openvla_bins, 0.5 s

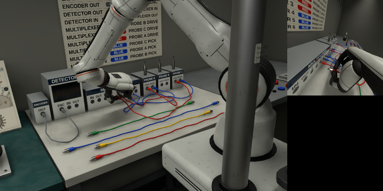R -108 16 1211, 1 69 73, 80 -45 41, 0, tips 26 51 155, 27 77 157, 10 64 89, -14 60 80, -31 59 72. Base. Camera 482, -4 -94 -34

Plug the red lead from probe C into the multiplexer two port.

123 136 147 132 143 131 0 128 128 128 128 128 128 128 128 128 128 128 128 128 128 128 128 128 128
